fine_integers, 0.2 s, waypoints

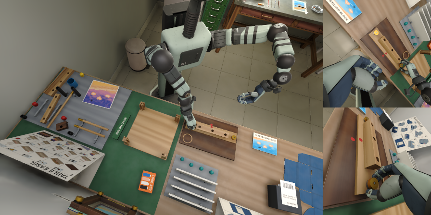R 465 -114 42, -1 0 -100, 98 19 -1, 28, tips 12 18 104, 20 59 105, 6 59 105, -8 34 55. L 474 140 244, -32 -91 -28, -39 -14 91, 20, tips 12 -23 105, 18 -55 105, 3 -55 105, -10 -56 102. Base. Camera 687 -414 962, -38 17 -91, 34 94 3
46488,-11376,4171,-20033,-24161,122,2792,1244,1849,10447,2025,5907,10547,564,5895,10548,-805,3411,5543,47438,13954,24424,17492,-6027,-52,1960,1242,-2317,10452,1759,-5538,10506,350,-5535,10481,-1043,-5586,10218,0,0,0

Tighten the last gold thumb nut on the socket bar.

46600,-11209,4322,-15435,-27377,-42,1928,1244,2349,10447,2025,5307,10547,564,5295,10548,-804,3418,5598,47388,14078,24419,17477,-6025,-43,1915,1226,-2323,10454,1757,-5557,10510,349,-5474,10486,-1046,-5572,10222,-20,-16,0
